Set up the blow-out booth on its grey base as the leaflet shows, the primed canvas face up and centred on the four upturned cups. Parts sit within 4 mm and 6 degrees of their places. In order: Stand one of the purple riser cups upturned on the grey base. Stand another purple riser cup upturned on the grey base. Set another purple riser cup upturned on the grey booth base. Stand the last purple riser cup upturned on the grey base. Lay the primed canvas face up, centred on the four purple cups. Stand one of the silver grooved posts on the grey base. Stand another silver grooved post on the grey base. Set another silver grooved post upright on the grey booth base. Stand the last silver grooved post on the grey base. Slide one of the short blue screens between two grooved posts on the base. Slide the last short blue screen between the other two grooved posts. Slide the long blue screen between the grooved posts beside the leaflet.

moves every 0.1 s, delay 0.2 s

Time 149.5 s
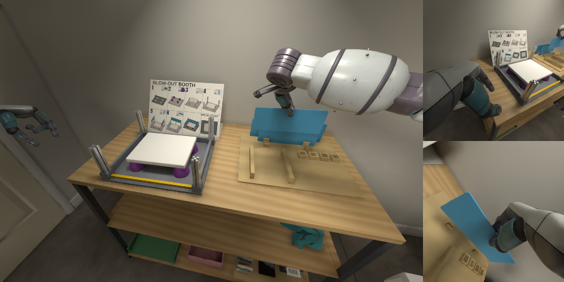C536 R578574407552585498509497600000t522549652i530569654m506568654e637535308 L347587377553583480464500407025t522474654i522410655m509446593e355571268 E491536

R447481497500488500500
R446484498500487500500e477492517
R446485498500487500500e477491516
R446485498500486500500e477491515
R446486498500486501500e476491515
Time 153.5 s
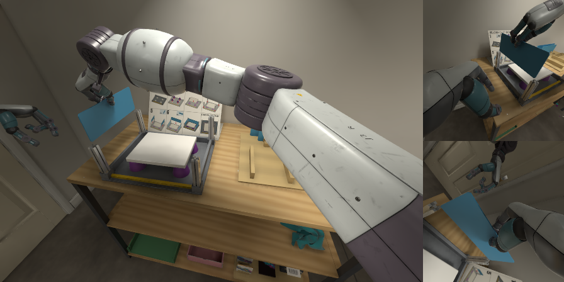C536 R401566403502585552401496511000t521549653i529569653m506569654e531534336 L347587377553583480464500407025t522474654i522410655m509446593e355571268 E491536

R501507501
R501507500
R500507500
R500506500
R500504500
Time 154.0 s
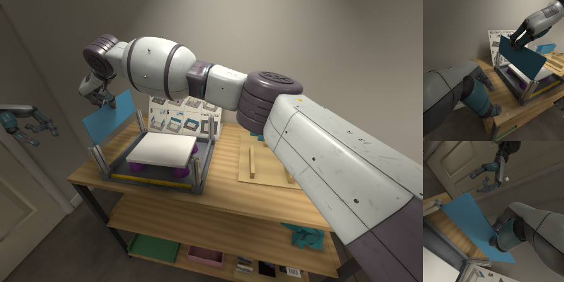C536 R401569403501585552401495509000t521549653i529569653m506568654e532537337 L347587377553583480464500407025t522474654i522410655m509446593e355571268 E491536

hold
hold
R500495500
R500490500
R500487499
R500487499
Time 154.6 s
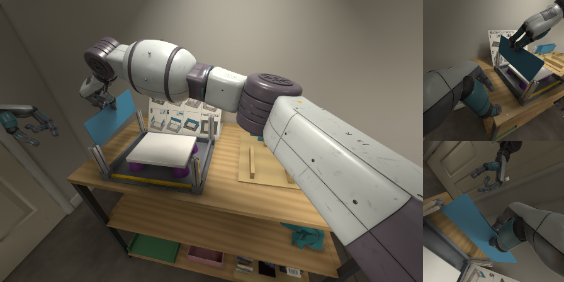C536 R401569404501585552401495509000t521549653i529569653m506568654e532537337 L347587377553583480464500407025t522474654i522410655m509446593e355571268 E491536

R500487500
R500489500
R500493500
hold
hold
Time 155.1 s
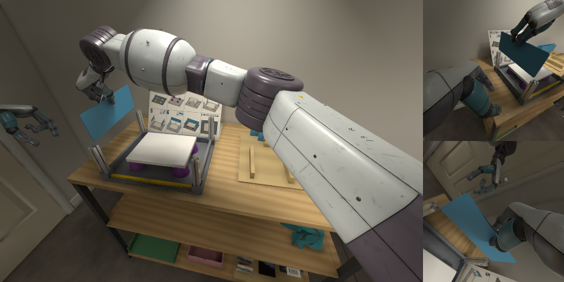C536 R401563403501585552401495509000t521549653i529569653m506569654e531534336 L347587377553583480464500407025t522474654i522410655m509446593e355571268 E491536

hold
R500504500499501499500e497497500
R500508500497502499500e495498500
R500509500497502499500
R500508501498501499500
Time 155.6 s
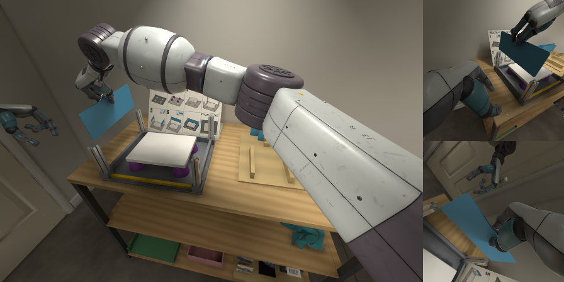C536 R401563403503586550401497511000t521549653i529569653m506568654e531532336 L348586377553583480464500407025t522474654i522410655m509446593e355571268 E491536

R500508500
R500509500
R500508500
R500507500
R500504499
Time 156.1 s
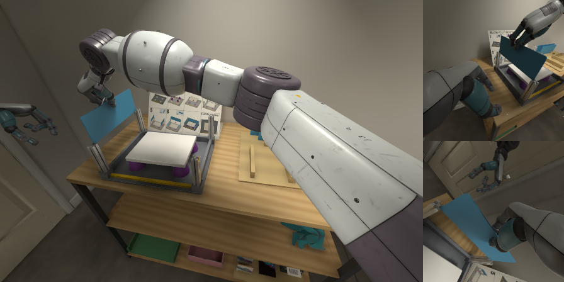C536 R401568403504587549401498512000t521549653i529569653m506568654e530534336 L348586377553583480464500407025t522474654i522410655m509446593e355571268 E491536

hold
R500500500
hold
R500501500
R500509500t500506498
R500519500
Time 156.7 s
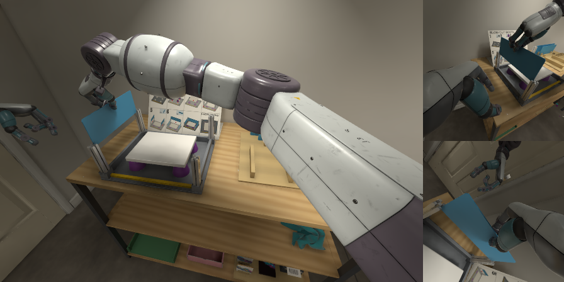C536 R401569403504587549401498512000t521549653i529569653m506568654e530535336 L348586377553583480464500407025t522474654i522410655m509446593e355571268 E491536

R500526500
R500527500e501512501
R500527500e503512500
R500526500e502513500
R500529500499501501500e501515500
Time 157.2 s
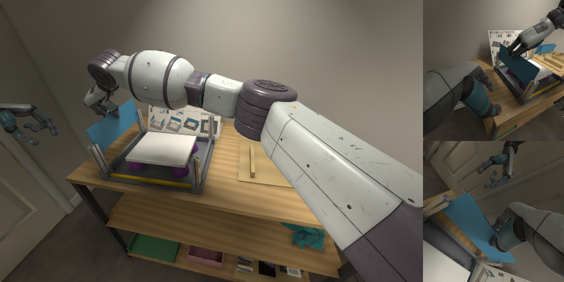C536 R401583403504587549401498512000t521549653i529569653m506569654e531542336 L348586377553583480464500407025t522474654i522410655m509446593e355571268 E491536

R500528500
R500525500500500500500
R500521500
R500515500
R500510499
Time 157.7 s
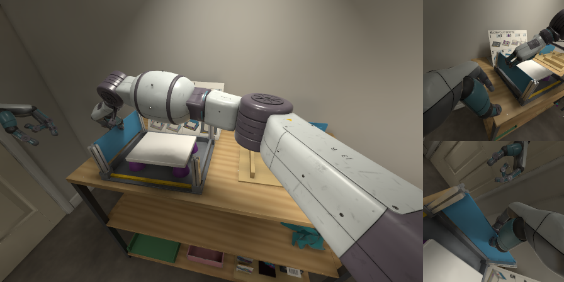C536 R401595403504587548401497512000t521549653i529569653m506569654e531549336 L348586377553583480464500407025t522474654i522410655m509446593e355571268 E491536

R500505500
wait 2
R500501500
Rt500505499i500497500m500498500
Rt500502500i500499500m500499500
Rt500499500i500500499m500501500
Ri500501499
Rt500499500i500501500m500501500
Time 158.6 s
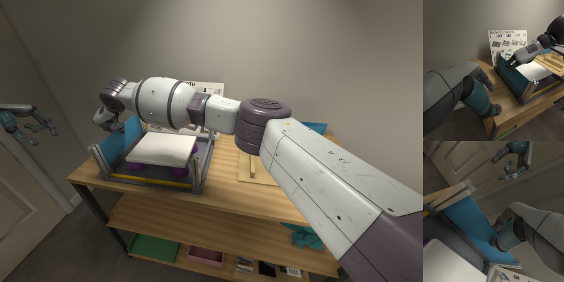C536 R401598403504587548401497512000t521549653i529569654m505569654e531551336 L347586377553583480464500407025t522474654i522410655m509446593e355571268 E491536

Rt500499500i500501501m500501500
Rt500497500i500503500m500503500
Rt501493500i500506500m500506500
Rm500506500
Rt501495500
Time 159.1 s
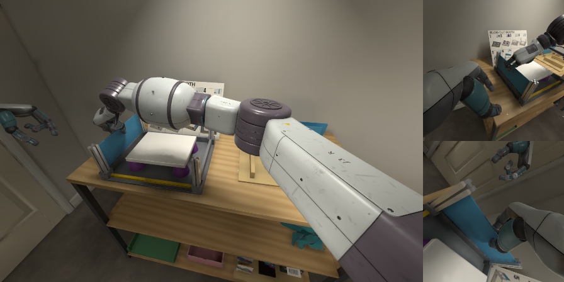C536 R401598403504587548401497512008t521544653i529573653m505573654e531551336 L348586377553583480464500407025t522474654i522410655m509446593e355571268 E491536

R500498500i501501501
R500489497
R501478493t500501500i500501500m500499500
R508471492500502500500t500500501i499500500m500501500e510482503
R518470494500505500500t500503499i500498499m501500500e519481504
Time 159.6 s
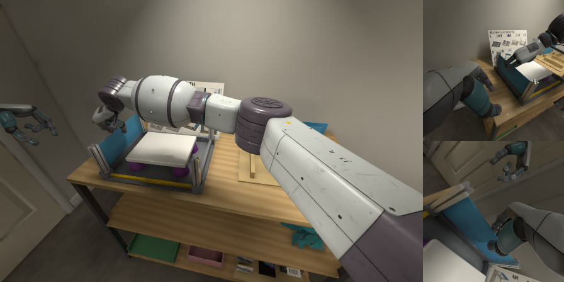C536 R401594402504587548401497512016t521540653i530577654m505576654e532549336 L348586377553583480464500407025t522474654i522410655m509446593e355571268 E491536

R534476500500509500500t500501500i501500500m500499500e531484505
R547485505500511500500t500501500m500501500e539489506
R554489508500513500500t500503500i500499500m500499500e542491505
R556491508499514499500t501507498i499496499e543492502
R555491508499514499500t501508498i499495499m500498500e539493501
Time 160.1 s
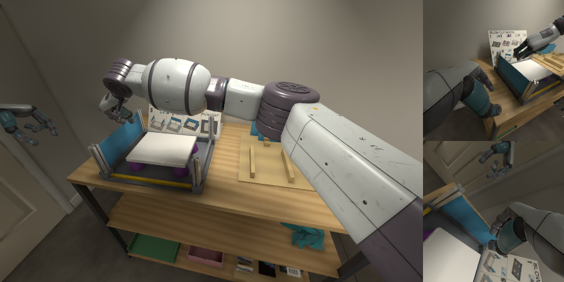C536 R420582402511587548404497528014t522542653i530576654m506577654e549541339 L348586377553583480464500407025t522474654i522410655m509446593e355571268 E491536

R555493508500514499500t499496501i500500501e540494499
R555497508500514499500t499497501i500502501m500501500e539496498
R556497509500514499500t499494502m500500501e537495497
R556501508499514499500e536498496
R555501509500515499500m500499500e534498495
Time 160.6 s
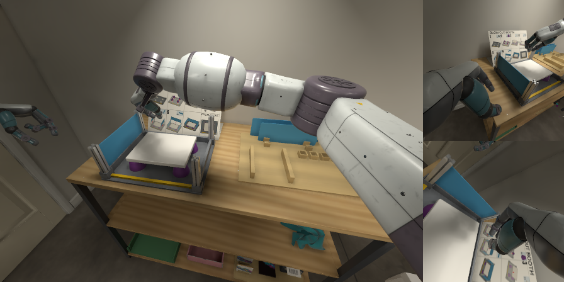C536 R453580407524587543415497553012t521542653i529575654m506576655e570539338 L348586377553583480464500407025t522474654i522410655m509446593e355571268 E491536

R555502509500515499500t500499500e533499494
R555502508500515499500e532499493
R556502509500514499500e532499492
R556503509500514499500e532500491
R556503509500515499500e529500491
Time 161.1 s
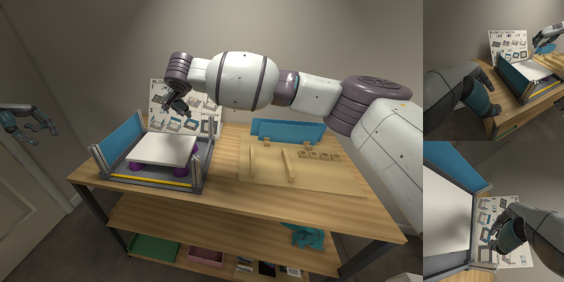C536 R480580410534587537430497571014t521541653i529575654m506575654e589539335 L347586377553583480464500407025t522474654i522410655m509446593e355571268 E491536

R555503509500515499500e529500490
R555503508500514499500e527500490
R556503508500514499500e527500489
R556501509500515499500e525499489
R556502509500515499500e522500490
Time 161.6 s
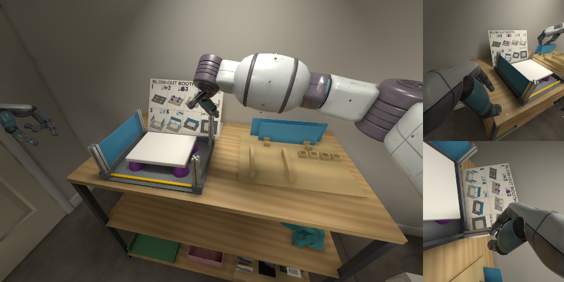C536 R510582414543586527451497587014t521541653i529575654m506575654e604539329 L348586377553583480464500407025t522474654i522410655m509446593e355571268 E491536

R555503509500514499500e524501488
R556502509500514499500e521501489
R556502509500514499500e520500489
R556503509500514499500e519501489
R555503509500514500500e518501489
